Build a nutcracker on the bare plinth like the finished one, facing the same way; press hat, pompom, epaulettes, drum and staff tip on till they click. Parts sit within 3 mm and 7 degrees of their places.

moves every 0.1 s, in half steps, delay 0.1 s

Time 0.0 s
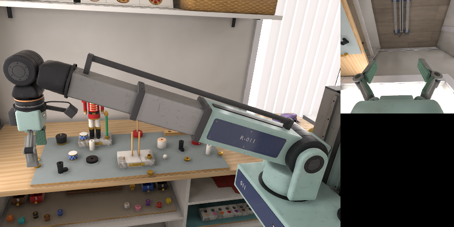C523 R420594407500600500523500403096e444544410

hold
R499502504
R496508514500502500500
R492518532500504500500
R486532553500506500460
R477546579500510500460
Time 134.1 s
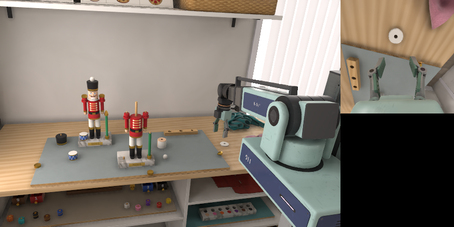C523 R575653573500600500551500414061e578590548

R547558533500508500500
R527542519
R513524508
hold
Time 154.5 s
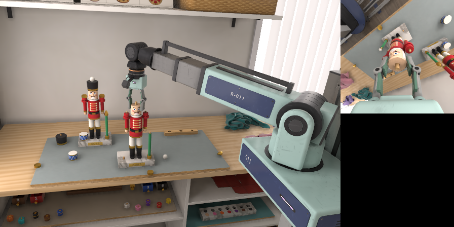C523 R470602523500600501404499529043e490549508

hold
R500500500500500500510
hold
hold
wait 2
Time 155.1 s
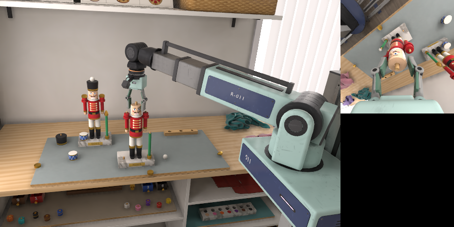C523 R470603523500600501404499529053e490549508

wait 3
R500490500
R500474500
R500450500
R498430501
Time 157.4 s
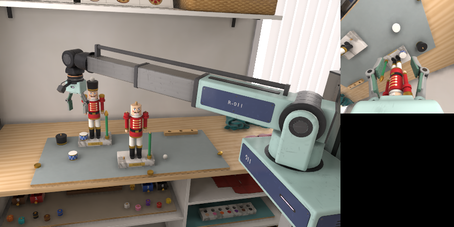C523 R401617539500600500404500529067e423561526

R385616573
R396610568
R415600555
R434586543
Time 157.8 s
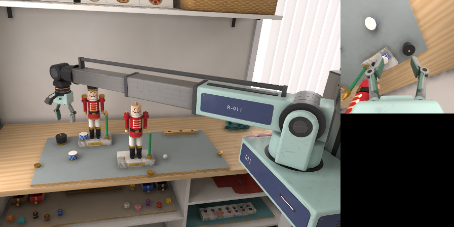C523 R383636550500600500404500529067e405578537

R458568526
R476548516
R490530508
hold
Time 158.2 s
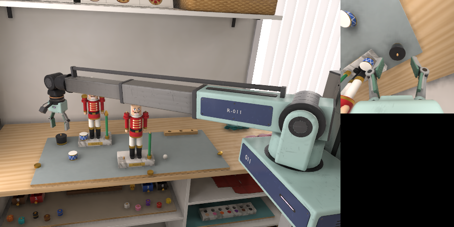C523 R374647555500600500404500529067e396588543

hold
hold
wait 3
R502510499
R504522501499500498500
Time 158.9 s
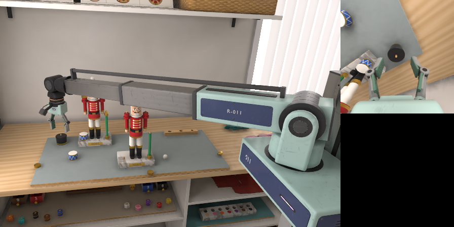C523 R374650556499600501404499529067e396590543

R504544501
R504558501
R502558499
R502548499
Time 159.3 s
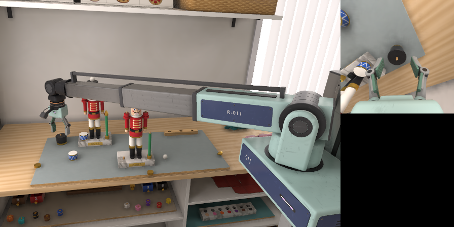C523 R374655556500600500404500529067e396595543

R500530500
R500514500
hold
hold
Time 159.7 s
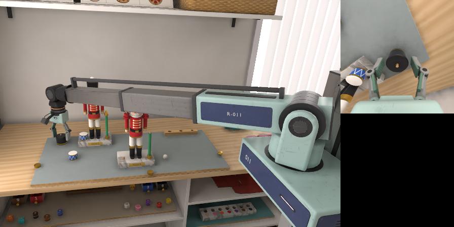C523 R375661556500600500404500529067e396600543

R500500500498500501460
R500500500498500501460
R500500500500500500460
hold
R500500500500500500460
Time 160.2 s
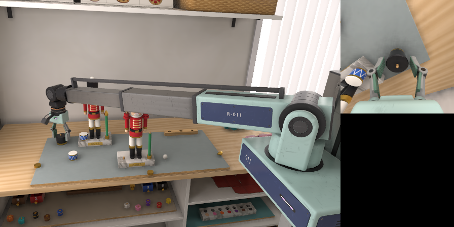C523 R375661556500600500404500529054e396600544

R500500500500500500490
R500500500500500500490
R500500500500500500490
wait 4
R500490500
R500478500
R504452499
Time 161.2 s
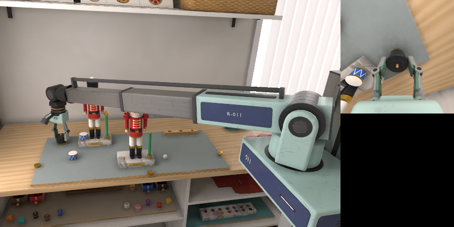C523 R375661556500600500404500529050e396600544

R509426495
R523396486
R539374477
R558362466
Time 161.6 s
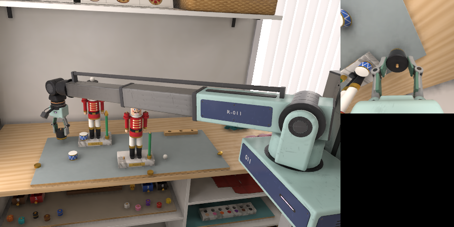C523 R376651555500600500404500529050e397591543

R574360455
R590364447
R598370441
R608378437
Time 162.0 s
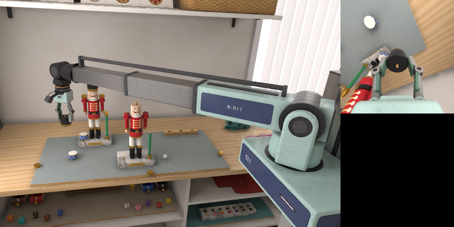C523 R386629549500600500404500529050e408572537

R616384437
R623392439
R631398443
R636404447
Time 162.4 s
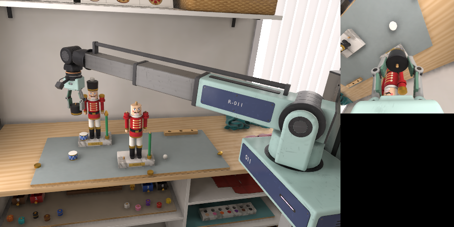C523 R404611539500600500404500529050e426555527

R641410454
R647416460
R653422467
R660432473
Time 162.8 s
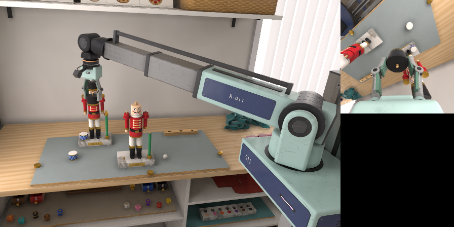C523 R425596532500600500404500529050e447542519

R661440479
R654448483
R644456489
R621464492
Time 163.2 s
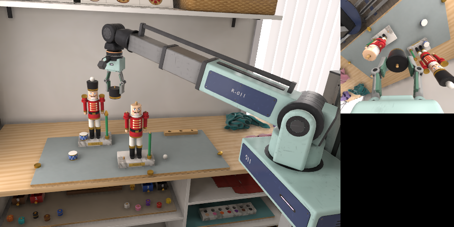C523 R450586528500600500404500529050e471534515

R601472494
R572480495
R550486498
R529494499
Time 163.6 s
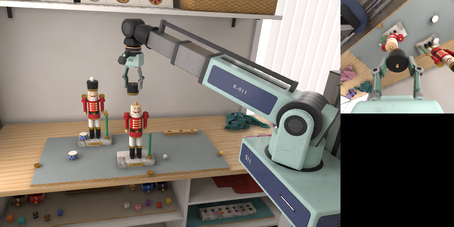C523 R468581527500600500404500529050e487530513

hold
hold
hold
hold
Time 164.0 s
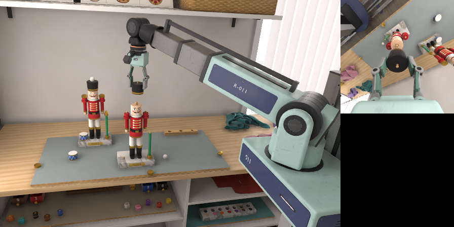C523 R471580527500600500404500529050e490530512

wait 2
R498506494
R496514489
R496530480
R494542477
R496542480
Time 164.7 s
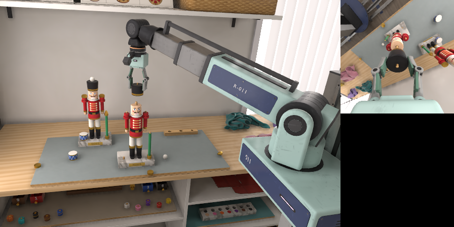C523 R471582526500600500404500529050e490531511

R496536489
R499526496
R500522500
R500520500
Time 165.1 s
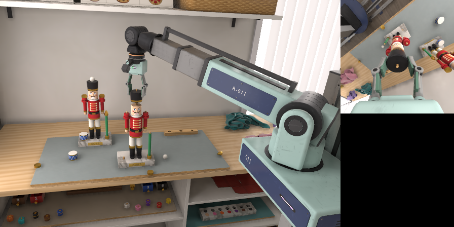C523 R470588523500600500404500529050e490536509

R500518500
R500516500
R500516500
R500516500
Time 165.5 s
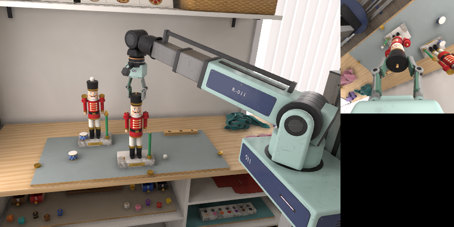C523 R470591523500600500404500529050e490539509

R500516500
R500520500
R500522500
R500524500
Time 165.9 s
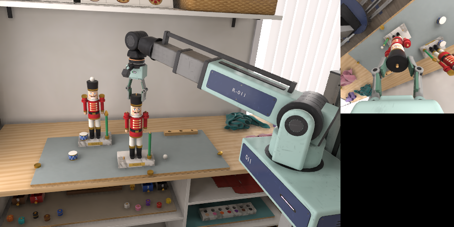C523 R470592523500600500404500529050e490540509

hold
R501518502
R501512502
R500504500
R500498500
R500494500
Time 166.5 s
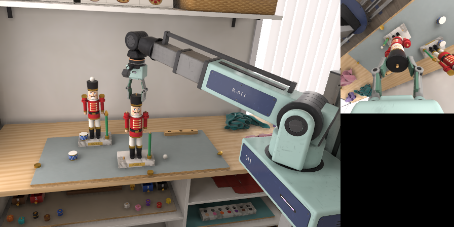C523 R470592523500600500404500529050e490540509

R500490500
hold
hold
hold
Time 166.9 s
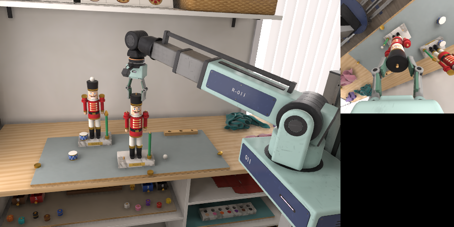C523 R470591523500600500404500529050e490539509

hold
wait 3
R500502500
R500506500
hold
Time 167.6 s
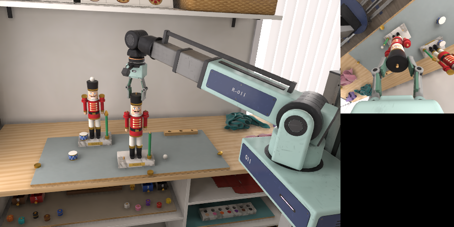C523 R470591523500600500404500529050e490539509

R500504500500500500511
hold
hold
hold
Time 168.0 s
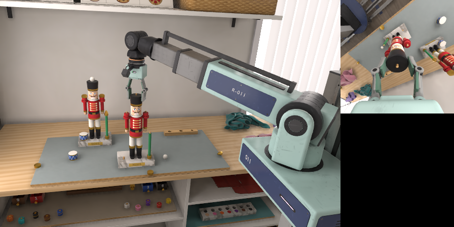C523 R470592523500600500404500529058e490540509

hold
hold
R500490500
R500476500
R501452502
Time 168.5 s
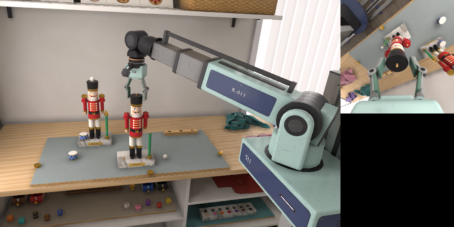C523 R470591523500600500404500529061e490539509

R503436503500500500474
R513440513
R523456524
R538490545
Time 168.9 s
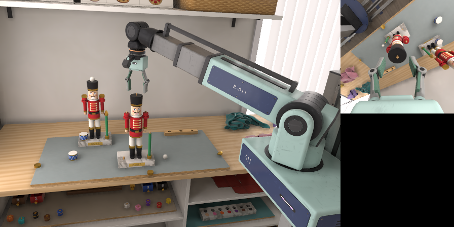C523 R471582524500600500404500529052e490533510

R553524559
R569564564
R580598558
R586626537
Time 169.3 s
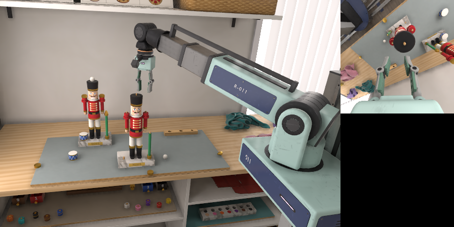C523 R479586533500600500404500529035e496534516

R585646516
R581658497
R577664483
R568668478
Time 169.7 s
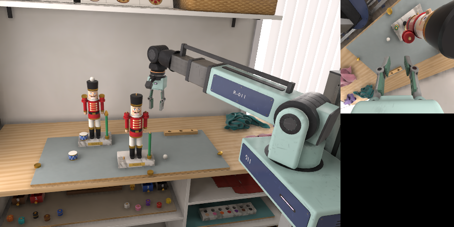C523 R492609536500600499404500529035e508552519

R560668476
R546664481
R535656484
R524636490
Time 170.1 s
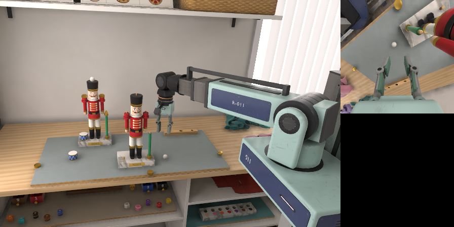C523 R501636533500600500404500529035e518574515

R515612495
R508582498
R504556499
R502532499
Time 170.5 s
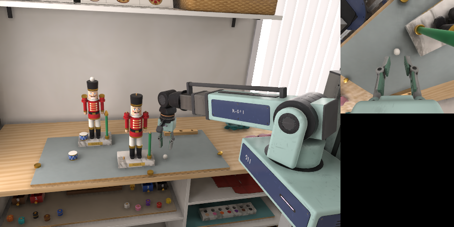C523 R504653532500600500404500529035e520590514

hold
hold
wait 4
R499508498
R499518498
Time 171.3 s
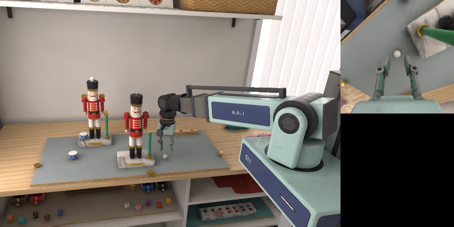C523 R504656532500600500404500529035e520593514

R499536498
R500548500
R500548500
R500538500
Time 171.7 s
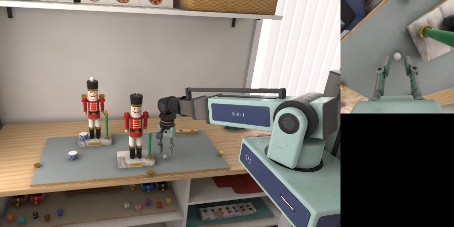C523 R504660532500600500404500529035e520597514

R500522500
hold
R500504500
hold
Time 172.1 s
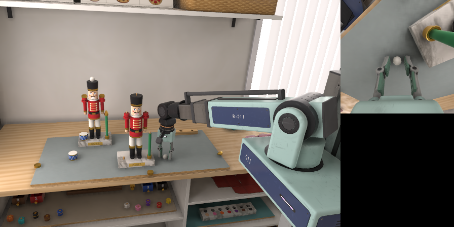C523 R504665532500600500404500529035e520601514

R500500500500500500465
hold
hold
hold
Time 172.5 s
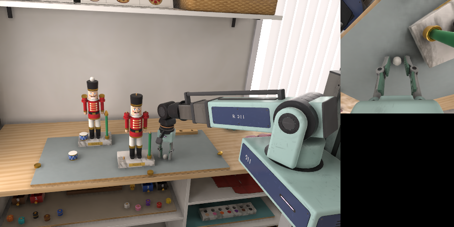C523 R504665532500600500404500529029e520601514

hold
hold
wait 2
R500490500
R500478500
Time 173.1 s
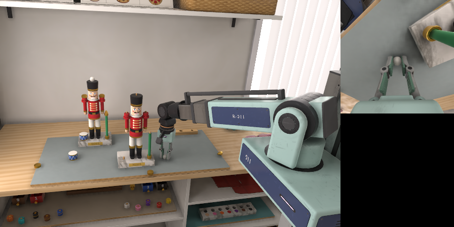C523 R504665532500600500404500529019e520601514

R500452500
R500428500
R500396500
R499370498
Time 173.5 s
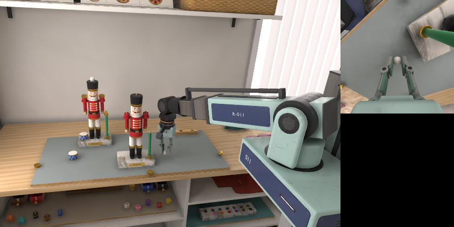C523 R504657532500600500404500529019e520596514

R499348498
R499336498
R499330498
R497328499
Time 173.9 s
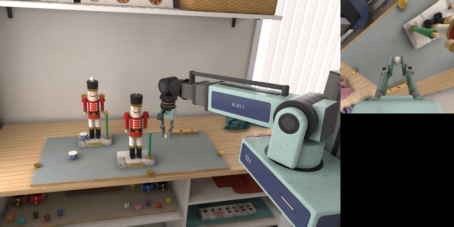C523 R504634532500600500404500529019e520578513

R491328497
R482330495
R470338491
R456348489
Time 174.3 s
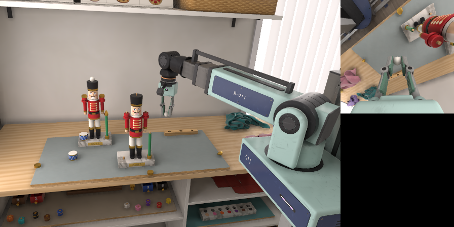C523 R502607531500600500404500529019e520556513

R431364482
R407380478
R388402473
R381424471
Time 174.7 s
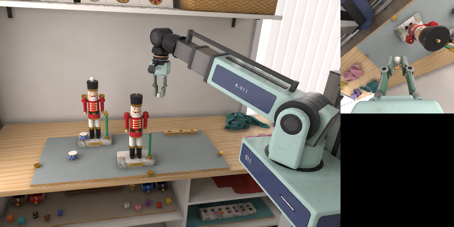C523 R492586528500600500404500529019e511537512

R390446473
R406462476
R429476481
R451486486
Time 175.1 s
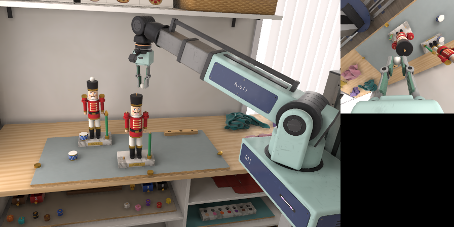C523 R475577524501600500404500529019e495528510

R472494492
hold
hold
R498500501
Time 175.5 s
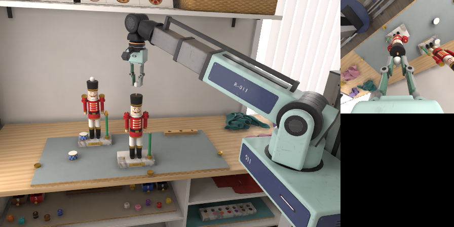C523 R470576523500600500404500529019e490526509

hold
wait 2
R500510500502498499500
R501522502
R501536502
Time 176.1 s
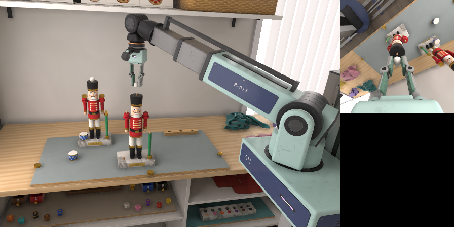C523 R470577523500600500404500529019e489527509

R499542503502500499500
R501540502
R501530502
R500524500
